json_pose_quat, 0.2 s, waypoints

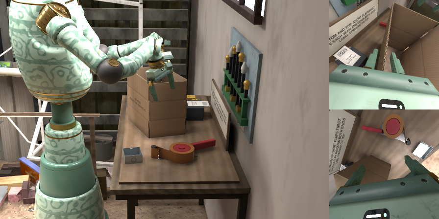R 466 -184 1085, 26 1 -97, -69 -70 -19, 110. L 520 125 1069, 28 -72 -64, -93 -36 0, 36. Base. Camera 269 -1847 1693, 11 92 -38, 99 -11 2
{"right": {"position": [0.466, -0.184, 1.085], "rotation": [0.055, -0.914, 0.385, -0.116], "gripper": 0.110}, "left": {"position": [0.520, 0.125, 1.069], "rotation": [0.240, 0.746, -0.512, 0.351], "gripper": 0.036}, "base": [0.000, 0.000, 0.000]}

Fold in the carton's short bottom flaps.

{"right": {"position": [0.465, -0.184, 1.085], "rotation": [0.054, -0.914, 0.385, -0.116]}, "left": {"position": [0.519, 0.126, 1.069], "rotation": [0.239, 0.746, -0.512, 0.353]}}
